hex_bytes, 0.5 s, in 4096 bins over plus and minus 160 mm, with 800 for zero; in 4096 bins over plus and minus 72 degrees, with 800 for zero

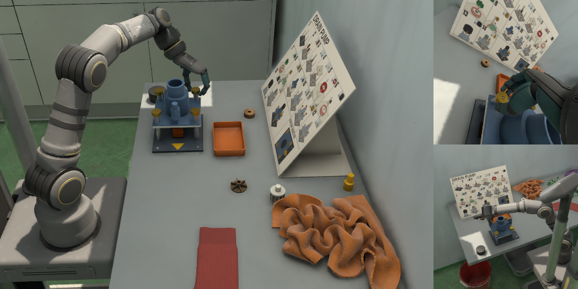R -66 703 1107, 0 100 0, 89 0 -45, 24, tips 10 20 104, 18 57 105, 3 56 104. Base. Camera 809, -1 63 77, 100 1 0

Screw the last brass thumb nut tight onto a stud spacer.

7F87E17F58058042E2B8F81C7E68098007D980D8007D580D800800800
